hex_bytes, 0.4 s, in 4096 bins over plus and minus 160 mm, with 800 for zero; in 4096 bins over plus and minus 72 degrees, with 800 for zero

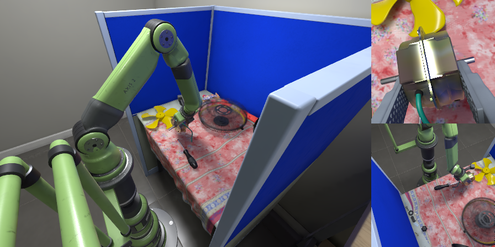R -28 533 635, -25 83 49, 78 -13 61, 56. Camera 646, 0 65 76, 100 0 0

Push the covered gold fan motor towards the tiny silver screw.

80388274B6F36DA970D79
